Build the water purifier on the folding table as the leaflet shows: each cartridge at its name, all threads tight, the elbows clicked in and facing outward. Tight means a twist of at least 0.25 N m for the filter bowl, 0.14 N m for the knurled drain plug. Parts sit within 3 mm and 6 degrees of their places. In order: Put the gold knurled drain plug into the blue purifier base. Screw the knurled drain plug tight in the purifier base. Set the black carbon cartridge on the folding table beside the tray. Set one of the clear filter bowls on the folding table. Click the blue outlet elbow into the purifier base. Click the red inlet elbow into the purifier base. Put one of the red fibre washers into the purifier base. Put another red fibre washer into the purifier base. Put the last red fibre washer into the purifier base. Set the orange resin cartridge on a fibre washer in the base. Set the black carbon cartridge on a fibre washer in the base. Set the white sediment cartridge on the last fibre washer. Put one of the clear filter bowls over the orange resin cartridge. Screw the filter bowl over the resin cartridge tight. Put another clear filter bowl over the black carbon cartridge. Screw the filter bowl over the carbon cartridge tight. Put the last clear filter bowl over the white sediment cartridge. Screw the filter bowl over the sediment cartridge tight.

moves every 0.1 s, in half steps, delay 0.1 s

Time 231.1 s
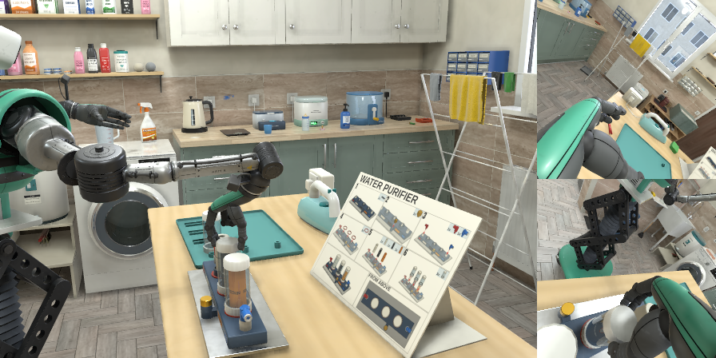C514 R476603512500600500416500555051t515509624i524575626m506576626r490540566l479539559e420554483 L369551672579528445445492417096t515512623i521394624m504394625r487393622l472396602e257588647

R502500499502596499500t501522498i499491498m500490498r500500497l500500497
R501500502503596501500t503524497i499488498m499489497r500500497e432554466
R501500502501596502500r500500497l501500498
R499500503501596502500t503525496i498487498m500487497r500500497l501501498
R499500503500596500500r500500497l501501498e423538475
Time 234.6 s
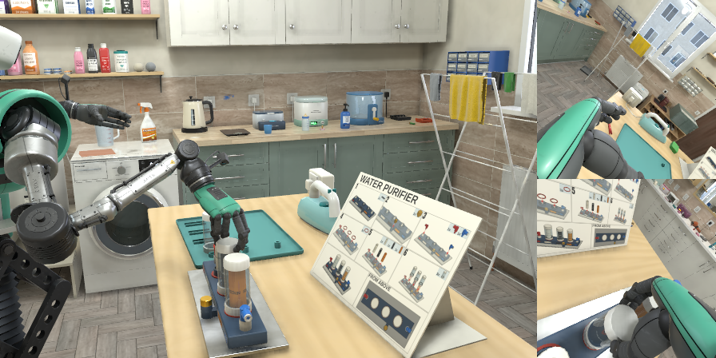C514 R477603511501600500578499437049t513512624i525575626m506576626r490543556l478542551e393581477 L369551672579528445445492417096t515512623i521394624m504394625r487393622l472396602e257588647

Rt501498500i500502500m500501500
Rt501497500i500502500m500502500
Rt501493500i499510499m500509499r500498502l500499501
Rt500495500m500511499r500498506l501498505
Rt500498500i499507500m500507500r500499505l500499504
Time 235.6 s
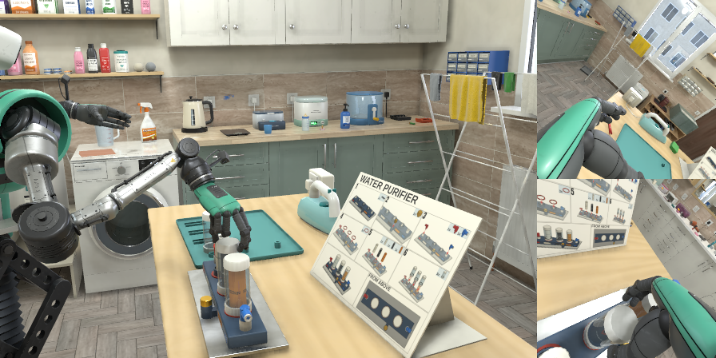C514 R477602512501600500578499437067t515506624i524588626m506587625r490540562l479539557e394581477 L369551672579528445445492417096t515512623i521394624m504394625r487393622l472396602e257588647

R509454525509490495500r500500502
R519468549517484493500r500500502l500500501
R527486567523478492500
R531496576527474490500e513510516
R531498576527474488500e508510514
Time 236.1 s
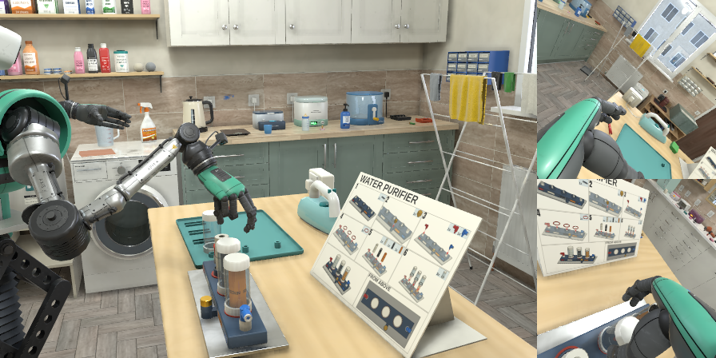C514 R481593522505599511584502446067t515506624i524588626m506587625r490540565l479539559e399581480 L369551672579528445445492417096t515512623i521394624m504394625r487393622l472396602e257588647

R530498577527474488500e508512516
R530496577527474488500e508514519
R528498578527474488500e509514520
R522500579527472490500
R509504581525470491500
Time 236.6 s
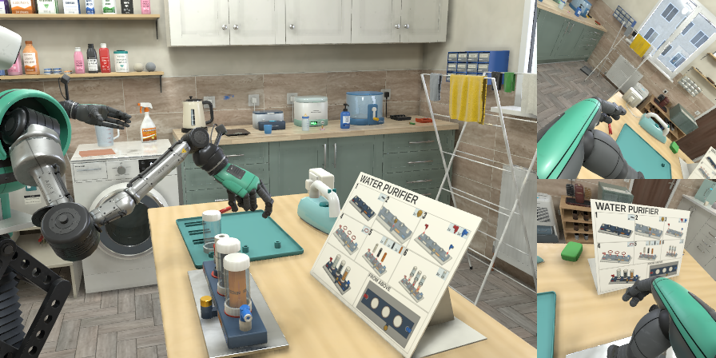C514 R489593543509593536595504468067t515506624i524588626m506587625r490540566l479539559e402584485 L369551672579528445445492417096t515512623i521394624m504394625r487393622l472396602e257588647

R497506583523470492500
R482508585521468493500
R466512586520466494500
R450514585514466497500e492512506
R440516584511466499500e493508504
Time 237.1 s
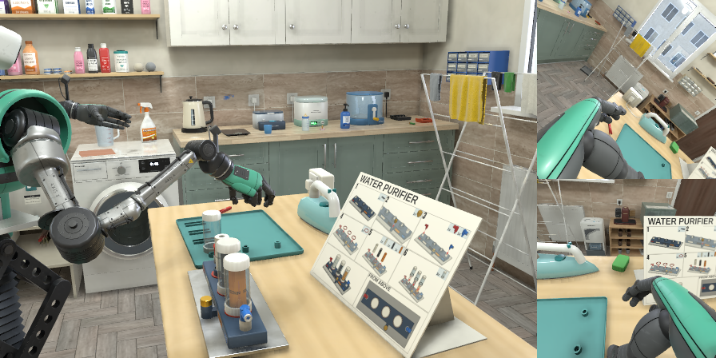C514 R487594565501584554600502496067t515506624i524588626m506587625r490540566l479539559e402588489 L369551672579528445445492417096t515512623i521394624m504394625r487393622l472396602e257588647

R430518578507466501500e493508504
R424520574505466502500m500501500e493508504
R421520574504466500500e497506504
R426518569504468500500
R436520559503474501500
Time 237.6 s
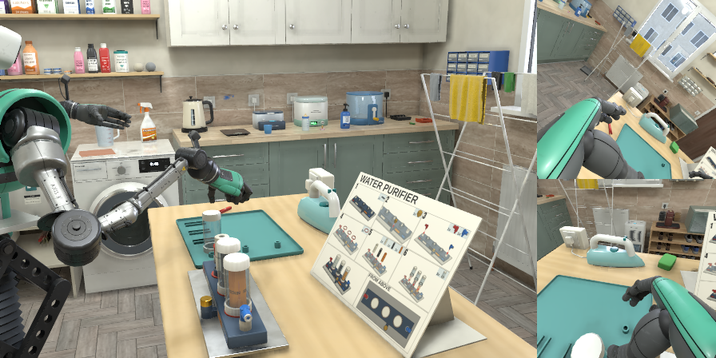C514 R469599586484580557596501526067t515506624i524588626m506588625r490540566l479539559e402589490 L369551672579528445445492417096t515512623i521394624m504394625r487393622l472396602e257588647

R453522543503480501500
R475524525503488501500
R491522509
R498512501
hold
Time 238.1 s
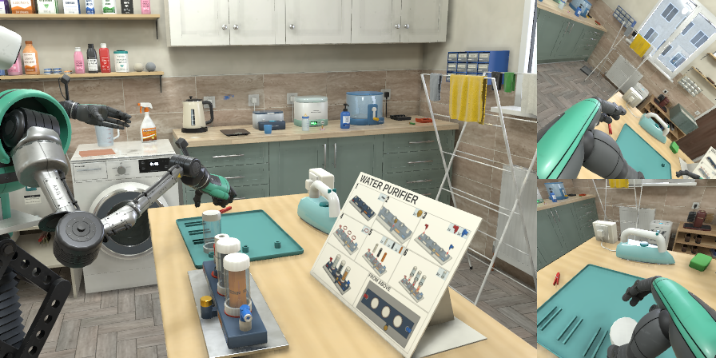C514 R458604596475579556591500541067t515506624i524588626m506588625r490540566l479539559e401591492 L369551672579528445445492417096t515512623i521394624m504394625r487393622l472396602e257588647

hold
R498508496
R499518494
R501530493
R499538494t500503500i500498500m500497500
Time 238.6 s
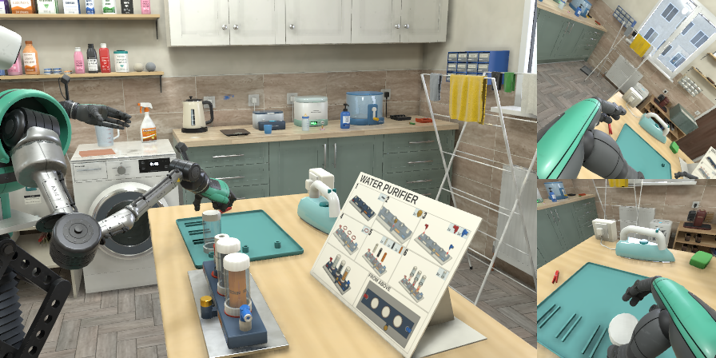C514 R458606595475579556591500541067t515506624i524588626m506588625r490540566l479539559e400591491 L369551672579528445445492417096t515512623i521394624m504394625r487393622l472396602e257588647

R498534496t500505500i500496500m500495500
R499524498t500505500m500495500
R502512499t500505500i500496500m500495500
R502506499t500505500i500496500m500495500
Rt500504500i500495500m500495500
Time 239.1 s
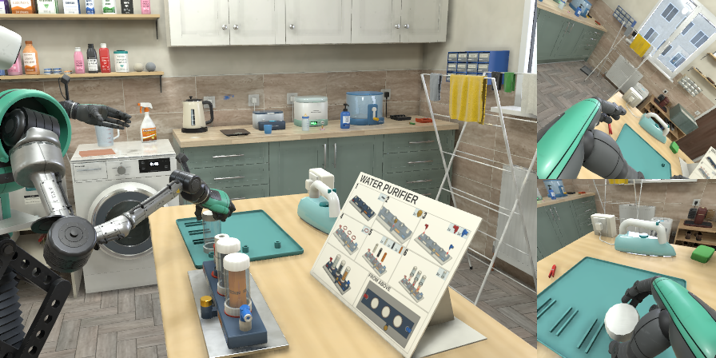C514 R458614594475579556591500541055t515512624i524583626m506582625r490540566l479539559e397593491 L369551672579528445445492417096t515512623i521394624m504394625r487393622l472396602e257588647

Rt500504500i500495500m500495500
Rt500499500i500495500m500501500
Rt500504500i500498500m500498500
Rt501513499i499496499m500495499r500500498l500501498
Rt501521497i499492499m500491498r500500497l501500497
Rt501521497i499490499m500490498r500500497l501500497
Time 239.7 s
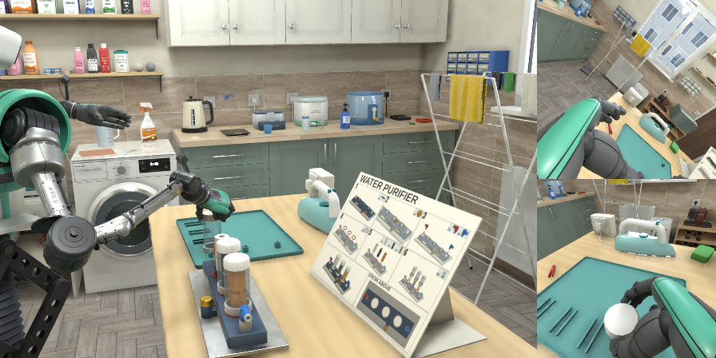C514 R458614594475579556591500541049t515515624i524579625m506579625r490541564l479539558e397593491 L369551672579528445445492417096t515512623i521394624m504394625r487393622l472396602e257588647

Rt501521496i499488498m500489497r500500497l501501497
Rr500500497l501500498
R500498500r500500497l500500498
R498490501r500500497l500500498
R500478500
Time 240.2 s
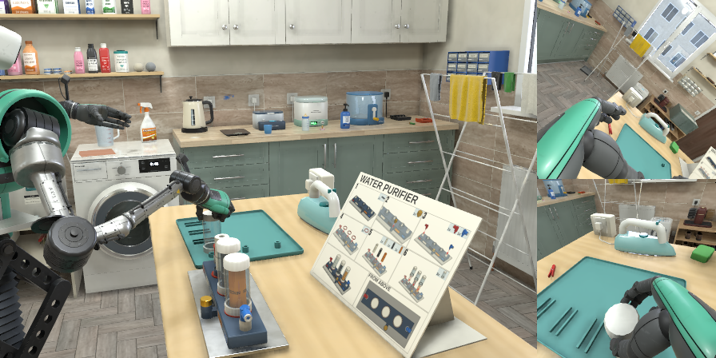C514 R458614594475579556591501541048t515515624i524578625m506578625r490540560l479539554e397593491 L369551672579528445445492417096t515512623i521394624m504394625r487393622l472396602e257588647

R502458490500498500500t502521496i499490499r500501498l500501498
R506440477500494500500
R510432454500490500500
R516430432500486500500r499501499l500501499
R519432420500482500500
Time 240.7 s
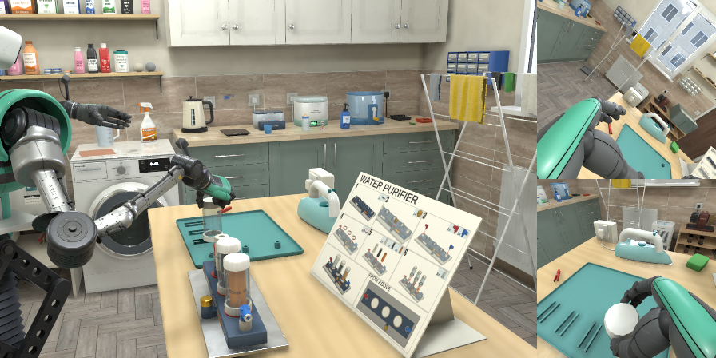C514 R459601588472579555589500545048t515515624i524578626m506578625r490541557l479541552e399590489 L369551672579528445445492417096t515512623i521394624m504394625r487393622l472396602e257588647

R522432418500480500500
R521434416500482500500r500501499
R521434416500482500500
R522438414498480501500
R524440413498480501500
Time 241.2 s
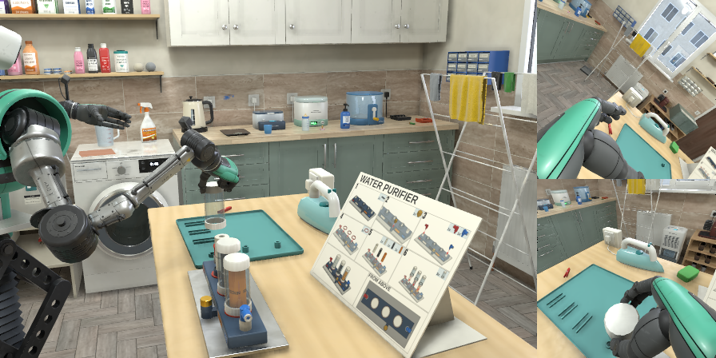C514 R464584566464579550581500558048t515515624i524578626m506578625r490542556l478541551e400585484 L369551672579528445445492417096t515512623i521394624m504394625r487393622l472396602e257588647

R523442411500480500500
R523444411500480500500
R522448409500480500500
R523456411498480501500
R517494434498484501500
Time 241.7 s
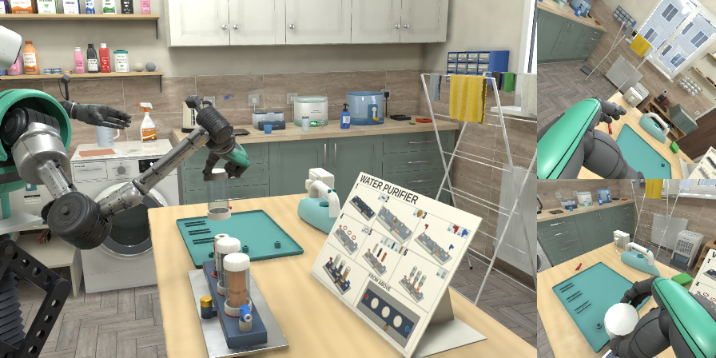C514 R470570542456579543570500571048t515515624i524578626m506578625r490543556l478541551e407578483 L369551672579528445445492417096t515512623i521394624m504394625r487393622l472396602e257588647

R511534465
R506548486e486510494
R502534495500498500500
R499518498
Rt503521496i498489498
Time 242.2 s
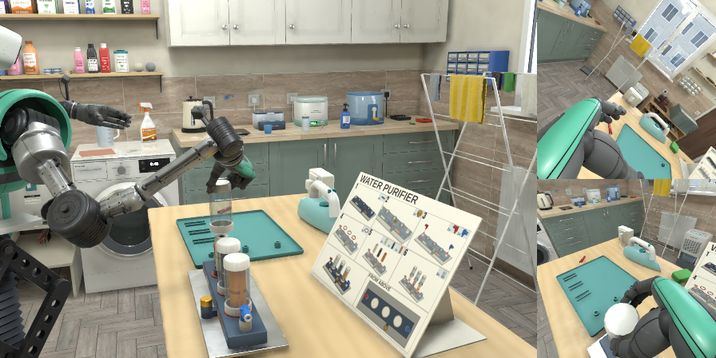C514 R472576535453579540566501576048t515515624i524578626m506578625r490543556l478541551e407576483 L369551672579528445445492417096t515512623i521394624m504394625r487393622l472396602e257588647

hold
hold
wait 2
R501498502
hold
R500498500
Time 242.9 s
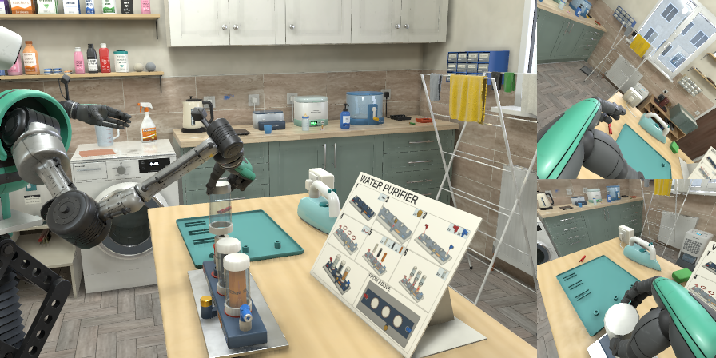C514 R472577535454579540566501576048t515515624i524578625m506578625r490543556l478541551e407577483 L369551672579528445445492417096t515512623i521394624m504394625r487393622l472396602e257588647

hold
hold
R500508496
R498520492499500498500
R499540494
R501556497
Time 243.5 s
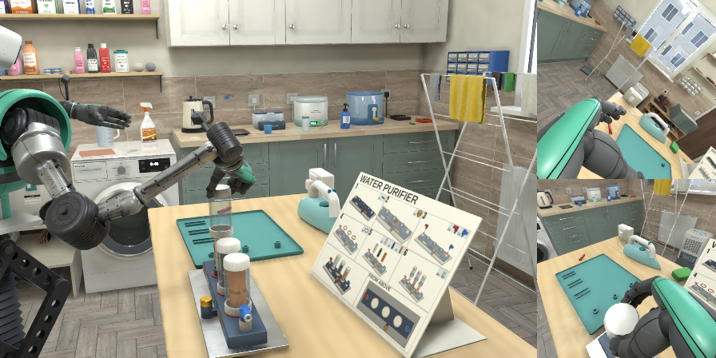C514 R472580534454580539566500576048t516515624i524578625m506578625r490543556l478541551e406577483 L369551672579528445445492417096t515512623i521394624m504394625r487393622l472396602e257588647

R502568499
R500568500
R501562502t501521496m500490498
R500554500
R500540500
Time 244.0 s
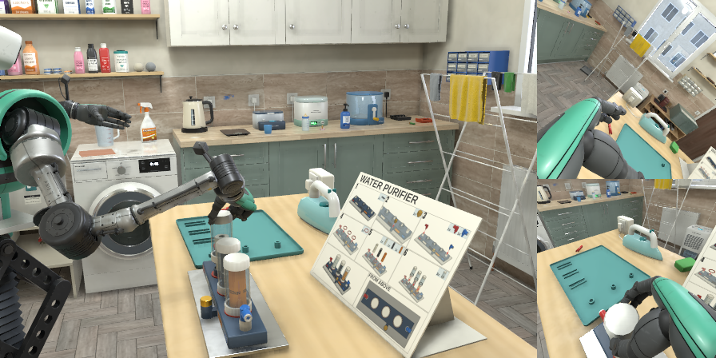C514 R472597534454580539565501576048t515515624i524578625m506578625r490543556l478541551e402583484 L369551672579528445445492417096t515512623i521394624m504394625r487393622l472396602e257588647

R500528500
R500518500
R500514500500502500500
R500508500
hold
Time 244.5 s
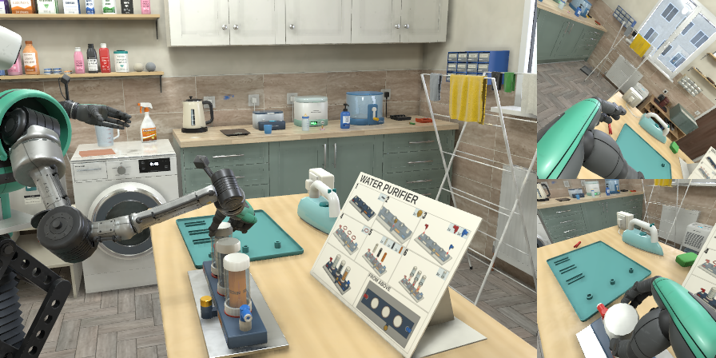C514 R472603534454579540566500575048t516514624i524578625m506577625r490543556l478541551e400585484 L369551672579528445445492417096t515512623i521394624m504394625r487393622l472396602e257588647

R502502499
hold
Rt500516498i500492500m500493499
Rt500506500i500497500m500498500
R500500500t500499500i500501500m500501500
R500498500t500499500m500501500
Rt500499500i499502500m500502500
R500496500497500495500t500498500i499502500m500502500
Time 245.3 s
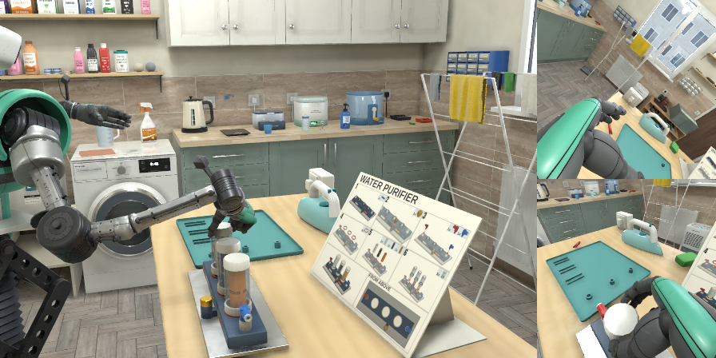C514 R472603534454580540566500575052t516512624i524580625m507579625r490543556l478541551e400585484 L369551672579528445445492417096t515512623i521394624m504394625r487393622l472396602e257588647

R498496501492500489500t500495500i500505500m500506500r500499501l500499501
R496494505483500482500i500505500r500497503l501498503e485494485
R494494506479500477500t499497500r500498506l501498505
R494494506476500472500
R494496506475500470500r500500503
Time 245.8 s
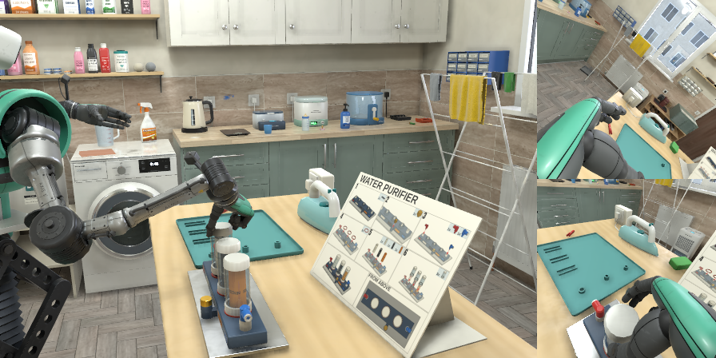C514 R472602534466590529566500575063t515507625i523585626m507585625r490540561l479539555e398584482 L369551672579528445445492417096t515512623i521394624m504394625r487393622l472396602e257588647

R495496507475500470500r500500502l500500502
R492498506476500472500t500501500r500500502
R494498506476500472500r500500502l500500502
R494496506477500474500r500500502
R496496505483500480500r500500502l500500502
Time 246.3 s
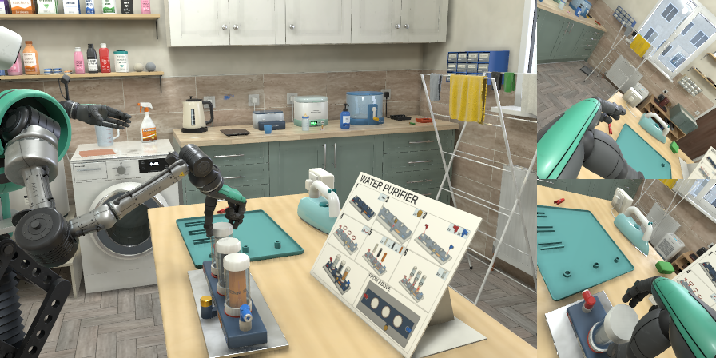C514 R471602535492599507566500575063t515508624i523585626m507585625r490540564l478539558e392584479 L369551672579528445445492417096t515512623i521394624m504394625r487393622l472396602e257588647

R497498504488492486500
R496500502494456492500
R498500501498416496500
R500500500500396500500
R501500497500390500500
